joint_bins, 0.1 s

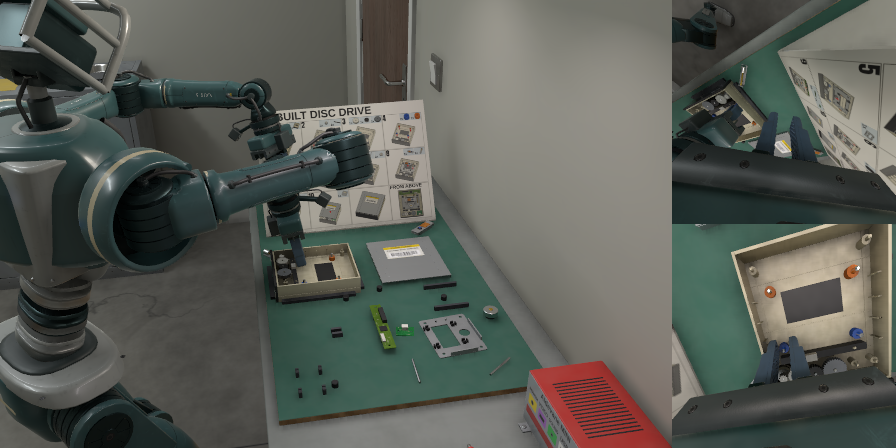R joints 96 28 -116 104 -100 71 119, 449 -121 40, 14 -12 -98, -64 -76 0, 15. L joints 92 18 -91 75 -81 74 -24, 540 4 157, 5 -30 -95, 98 17 0, 19. Torso joints 409. Base. Camera -399 -990 762, 66 59 -47, 65 -76 -3

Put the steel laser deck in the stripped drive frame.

132 129 129 129 132 130 127 36 128 128 128 128 128 128 128 43 128 128 128 128
